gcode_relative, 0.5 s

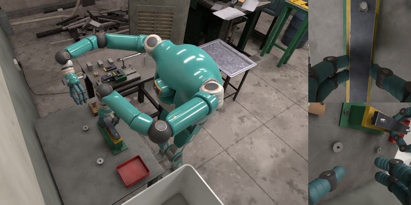R 547 -177 169, 4 67 -74, -30 71 63, 41, tips 0 -30 146, 12 29 147, -12 29 147. L 471 -7 112, 0 0 -100, 100 -2 0, 21, tips 0 20 145, 12 -19 146, -12 -19 146. Base. Camera 699 645 1033, -41 -53 -74, -83 56 5

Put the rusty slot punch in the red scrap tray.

T1 G91 G1 X-11.9 Y23.6 Z-1.4 A-0.5 B10.3 C-11.8 S28.0
T1 M100 (thumb) 0.0 9.1 -1.5
T1 M100 (index) 0.0 -5.7 -1.6
T1 M100 (middle) 0.0 -6.2 -1.6
T2 G91 G1 X0.8 Y1.1 Z39.3 A0.0 B0.0 C0.0 S6.5
T2 M100 (index) 0.0 1.0 0.4
